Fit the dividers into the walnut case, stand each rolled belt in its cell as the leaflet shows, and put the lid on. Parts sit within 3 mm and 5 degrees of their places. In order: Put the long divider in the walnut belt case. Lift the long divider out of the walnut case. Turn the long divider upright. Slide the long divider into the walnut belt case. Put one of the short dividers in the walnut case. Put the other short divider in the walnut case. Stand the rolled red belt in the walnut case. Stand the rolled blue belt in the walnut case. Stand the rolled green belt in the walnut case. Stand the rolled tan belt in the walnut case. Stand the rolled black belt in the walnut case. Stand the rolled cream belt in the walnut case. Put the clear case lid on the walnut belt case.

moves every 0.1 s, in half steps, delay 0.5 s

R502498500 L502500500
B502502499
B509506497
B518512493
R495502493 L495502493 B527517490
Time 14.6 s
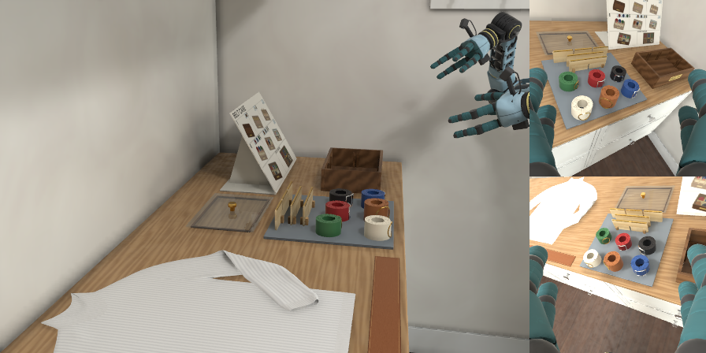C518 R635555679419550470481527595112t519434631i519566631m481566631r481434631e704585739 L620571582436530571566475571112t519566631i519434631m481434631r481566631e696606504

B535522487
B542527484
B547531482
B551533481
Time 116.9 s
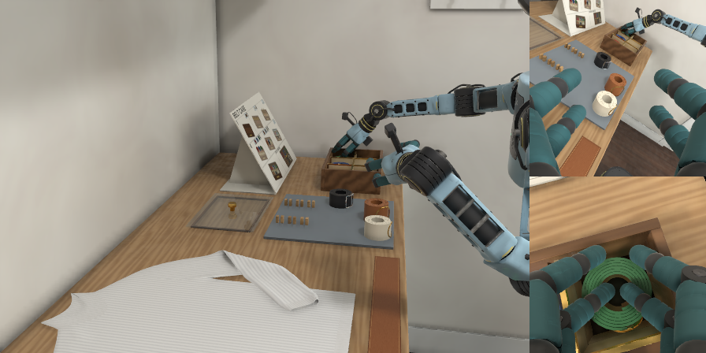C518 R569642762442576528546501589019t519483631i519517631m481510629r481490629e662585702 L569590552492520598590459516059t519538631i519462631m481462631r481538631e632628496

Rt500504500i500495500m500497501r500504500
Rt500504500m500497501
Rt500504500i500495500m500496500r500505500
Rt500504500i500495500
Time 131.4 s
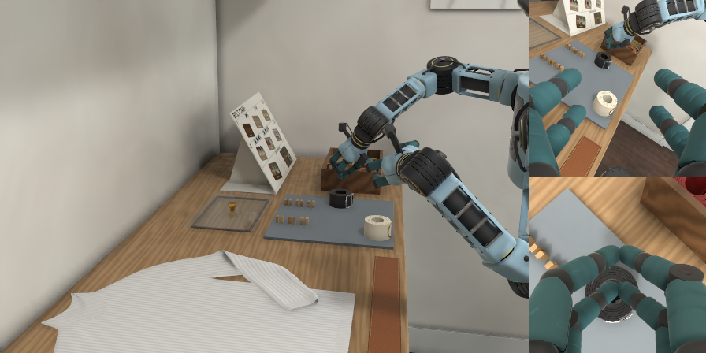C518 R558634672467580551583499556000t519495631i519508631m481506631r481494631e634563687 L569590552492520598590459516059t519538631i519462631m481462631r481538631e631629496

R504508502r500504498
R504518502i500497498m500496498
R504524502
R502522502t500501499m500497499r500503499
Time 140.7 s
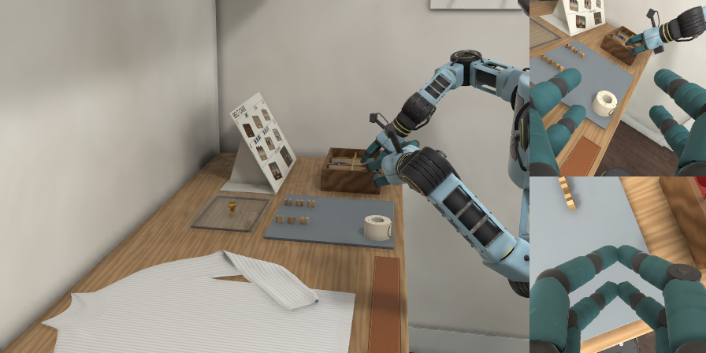C518 R578623660449581531553501585000t519493630i519506631m481506631r481493631e656558701 L569590552492520598590459516059t519538631i519462631m481462631r481538631e631629496

R491538381e428526393
R493550401500502500500
R495562425
R498558454m500497498
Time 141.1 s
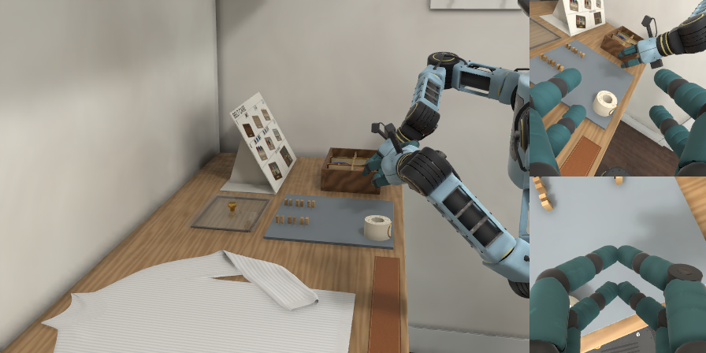C518 R575625634451581533555500583000t519494630i519507630m481506631r481493631e634558686 L569590552492520598590459516059t519538631i519462631m481462631r481538631e631629496

R500540478
hold
Rr500503498
hold
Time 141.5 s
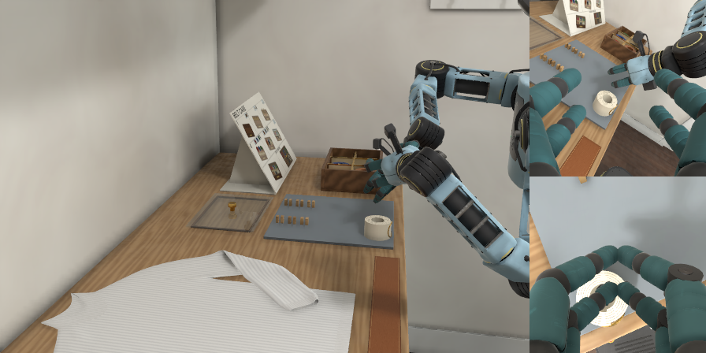C518 R574632615452581534557499582000t519494630i519507630m481506631r481493631e621562668 L569590552492520598590459516059t519538631i519462631m481462631r481538631e631628496

hold
hold
hold
R504498504
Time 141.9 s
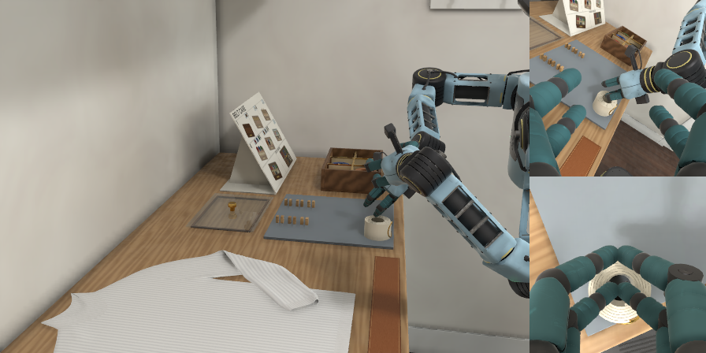C518 R573638611452581534557500582000t519494630i519507630m481506630r481493630e618567662 L569590552492520598590459516059t519538631i519462631m481462631r481538631e631629496

R504500504
R504500504
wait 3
R502508502
R502516502
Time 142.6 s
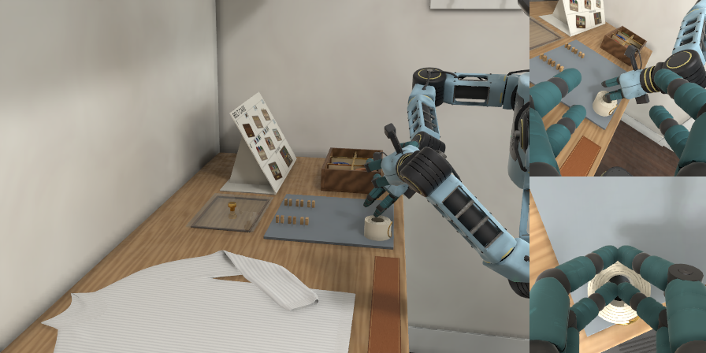C518 R573638611452581533557500582000t519494630i519507630m481506630r481493630e618567662 L569590552492520598590459516059t519538631i519462631m481462631r481538631e631629496

R502522502
R502520500t500502499r500503499
R502514500t500498500i500501500m500501500r500499500
Rt500491501i500508501m500509501r500491501
Rt500487501i500512501m500515501r500486501
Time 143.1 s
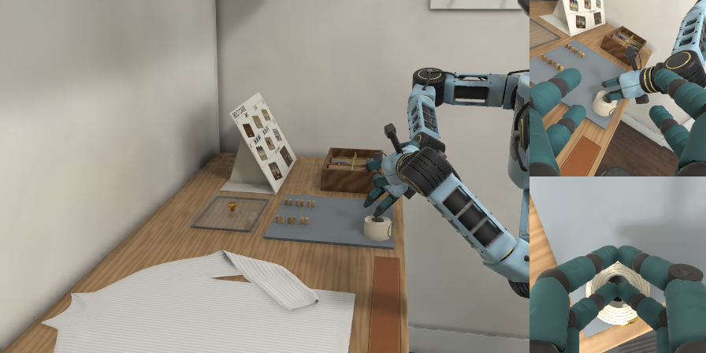C518 R573639611452581533557500582000t519494630i519507630m481506630r481493630e618567662 L569590552492520598590459516059t519538631i519462631m481462631r481538631e631629496

Rm500513501
Rt500494500m500512501r500486502
Rt500499500m500513503r500485503
Ri500501500m500514503r500484504
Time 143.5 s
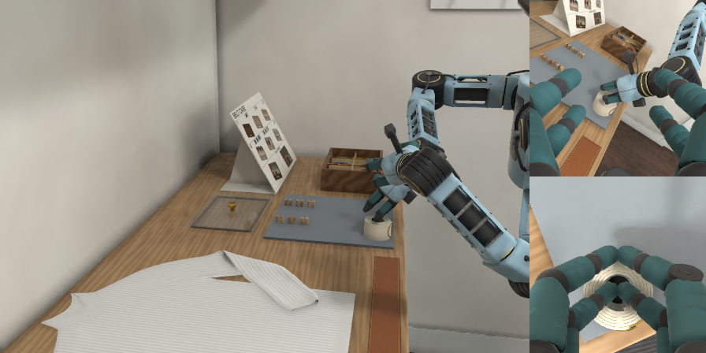C518 R573642611452581533557500582000t519493630i519507630m481507630r481493630e618569662 L569590552492520598590459516059t519538631i519462631m481462631r481538631e631629496

Rm500515504r500482505
R504496500m500516505r500481505
R504490500m500518505r500479506
R502470500i500499500m500519505r500478505
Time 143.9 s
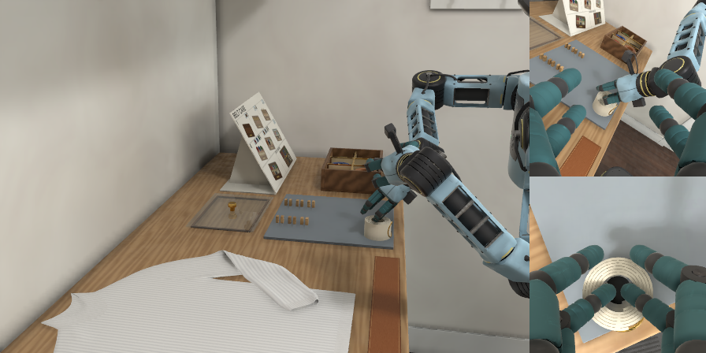C518 R573642611452581533557500582021t519481631i519518631m481510628r481490628e618569662 L569590552492520598590459516059t519538631i519462631m481462631r481538631e631629496

R502450500m500521505r500477505
R502432500t500501500m500523505r500476505
R502424502m500525506r500474505
R502442500m500526506r500473505
Rm500528506r500471505
Rm500530505r500470505
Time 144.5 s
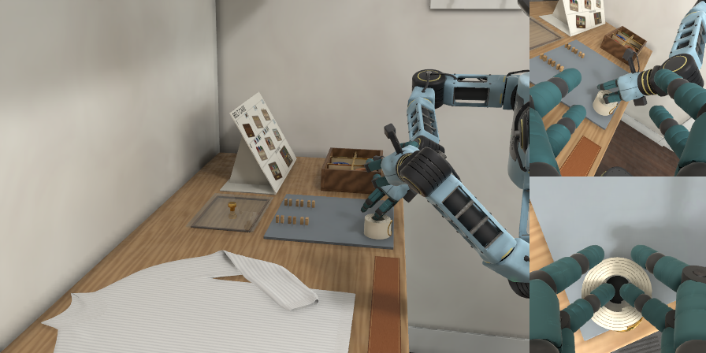C518 R573640611452581533557500582021t519481631i519518631m481510628r481489629e618568662 L569590552492520598590459516059t519538631i519462631m481462631r481538631e631629496

Rm500532505r500468505
Rm500534505r500466505
R504498502m500535505r500465505
R505484513m500537505r500463505
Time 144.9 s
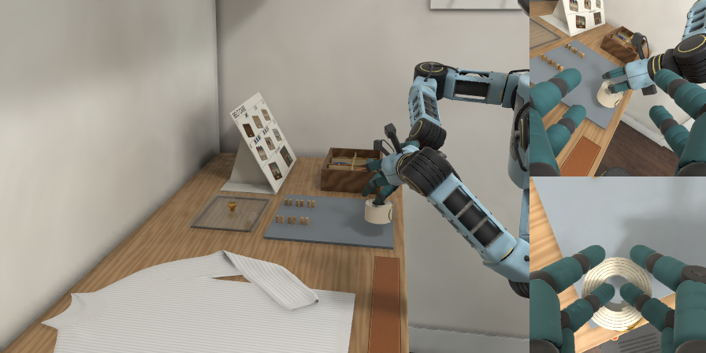C518 R573629611452581533557500582019t519482631i519518631m481509629r481489629e619563664 L569590552492520598590459515059t519538631i519462631m481462631r481538631e631629496

R507460533m500539505r500462505
R510444563m500541504r500460504
R515442598498498500500m500542504r500458504
R520452626m500544503r500457503
R522464645500496500500m500546503r500455503
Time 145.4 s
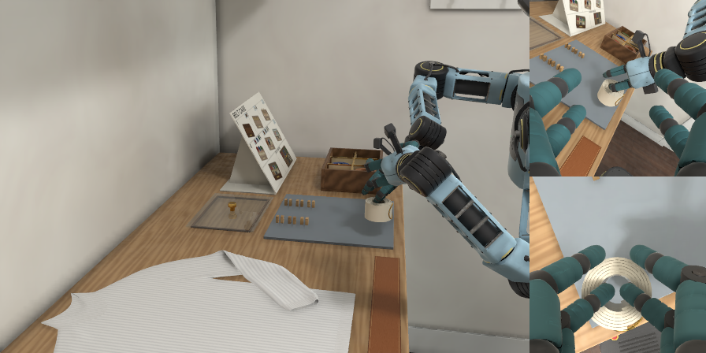C518 R573628611452581533557500582019t519482631i519518631m481509629r481489629e619562664 L569590552492520598590459516059t519538631i519462631m481462631r481538631e631629496

R524474653m500547502r500453502
R523480657502496500500m500549502r500452502
R523488659m500551501r500450502
R525492661500496500500m500552501r500449501e641510580
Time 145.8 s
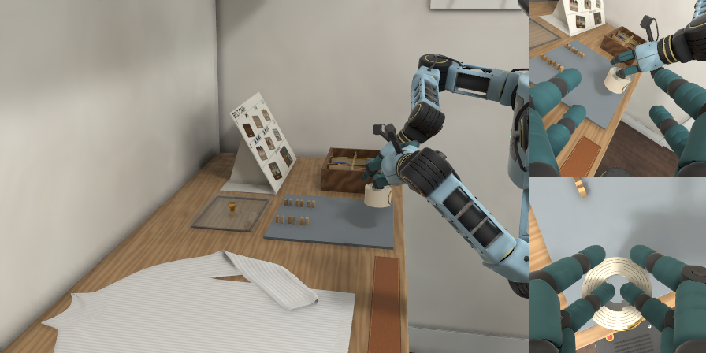C518 R574620622452581533556500583019t519482631i519518631m481510629r481490629e623558672 L569590552492520598590459515059t519538631i519462631m481462631r481538631e631629496

R525494663r500448501e641514564
R525496663500496500500
R525498665
R527498665502496500500
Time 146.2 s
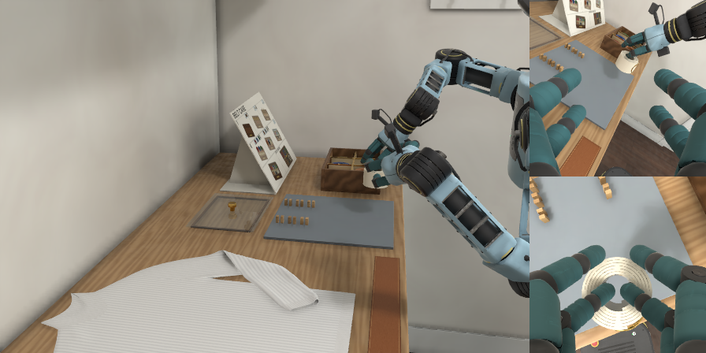C518 R577616647451581531554500584019t519482631i519518631m481510629r481490629e641556691 L569590552492520598590459515059t519538631i519462631m481462631r481538631e631629496

R527498665502496500500
R525498663502496500500
R525500659502496500500
R523500657
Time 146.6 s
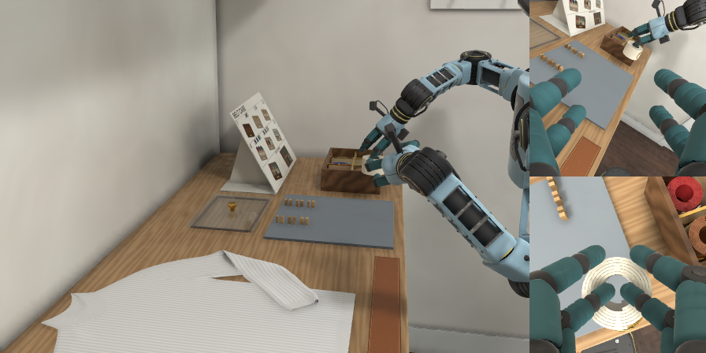C518 R580616674450581530552501585019t519482631i519518631m481510629r481490629e664558704 L569590552492520598590459515059t519538631i519462631m481462631r481538631e631629496

R524502651502498500500
R522502647502498500500
R521502641502496500500
R519504634
